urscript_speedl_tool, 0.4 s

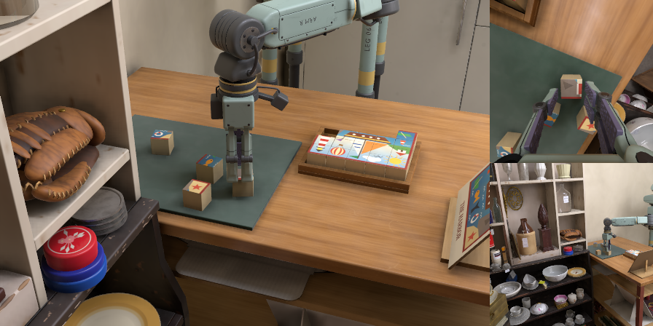R -15 590 973, 0 100 0, 2 0 -100, 46. Base. Camera 657, 0 52 86, 100 1 0

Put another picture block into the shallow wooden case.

speedl(in_tool([0.003, -0.001, 0.014, 0.00, 0.00, 0.00]), a=5)
rq_move(186)
set_base([0.000, 0.000, 0.000])
